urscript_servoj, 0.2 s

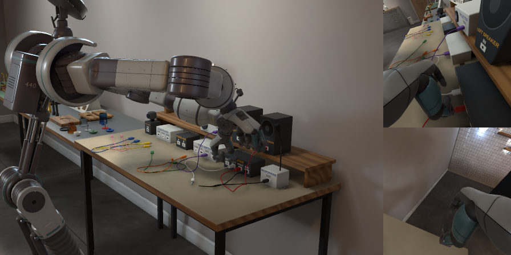R joints 127 77 -125 122 -129 94 -36, 579 -514 1037, 25 0 -97, -1 -100 0, 20, tips 24 30 133, 25 86 135, 9 54 93. L joints 87 -4 -94 59 -125 101 -10, 763 -148 853, 28 -14 -95, 15 -97 19, 17, tips 23 -31 134, 25 -83 135, 9 -54 93. Torso joints 525. Base. Camera -589 -1731 1571, 57 78 -26, 81 -59 0
servoj([2.2090, 1.3382, -2.1806, 2.1338, -2.2512, 1.6430, -0.6332]) # right
rq_move(212) # right
set_thumb([0.024, 0.030, 0.133]) # right
set_index([0.025, 0.086, 0.135]) # right
set_middle([0.009, 0.054, 0.093]) # right
servoj([1.5206, -0.0653, -1.6348, 1.0382, -2.1743, 1.7584, -0.1659]) # left
rq_move(219) # left
set_thumb([0.023, -0.031, 0.134]) # left
set_index([0.025, -0.083, 0.135]) # left
set_middle([0.009, -0.054, 0.093]) # left
set_torso([0.525])
set_base([0.000, 0.000, 0.0000])

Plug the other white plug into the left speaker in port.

servoj([2.2081, 1.3373, -2.1811, 2.1332, -2.2514, 1.6429, -0.6325]) # right
set_middle([0.009, 0.054, 0.092]) # right
servoj([1.5507, 0.0147, -1.6524, 1.2647, -2.1715, 1.8047, -0.1683]) # left
rq_move(222) # left
set_thumb([0.024, -0.033, 0.133]) # left
set_index([0.025, -0.084, 0.135]) # left
set_middle([0.009, -0.054, 0.092]) # left
set_base([0.000, 0.000, 0.0002])
